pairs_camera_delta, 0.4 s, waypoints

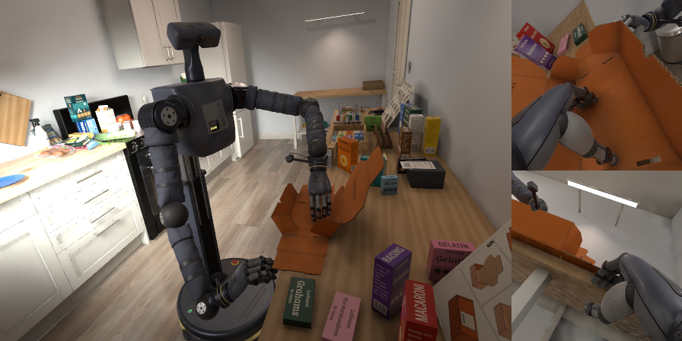R 49 300 835, 99 -2 12, 3 -93 -36, 31, tips 15 24 124, 21 70 126, 4 70 126, -13 70 122, -27 72 109. L 212 141 995, 11 93 35, 18 -37 91, 92, tips 14 9 124, 21 -96 126, 4 -100 125, -13 -100 122, -28 -99 105. Base. Camera 1401, -10 -92 -38

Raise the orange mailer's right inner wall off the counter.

R: position x=+16 y=-40 z=-30 rotation rx=-0.4 ry=-4.2 rz=+1.9 grip=+1 thumb thumb_x=+0 thumb_y=+0 thumb_z=+0 index index_x=+0 index_y=+0 index_z=+0 middle middle_x=+0 middle_y=+0 middle_z=+0 ring ring_x=+0 ring_y=+1 ring_z=+0 little little_x=+0 little_y=+1 little_z=+0 | L: position x=+2 y=+12 z=+8 rotation rx=+0.4 ry=-0.2 rz=+0.3 grip=-14 thumb thumb_x=+1 thumb_y=-10 thumb_z=+2 index index_x=+0 index_y=+0 index_z=+0 middle middle_x=-1 middle_y=+1 middle_z=+1 ring ring_x=+0 ring_y=-1 ring_z=+0 little little_x=+0 little_y=+0 little_z=+0 | base forward=+0 left=+0 turn_left=+0.0
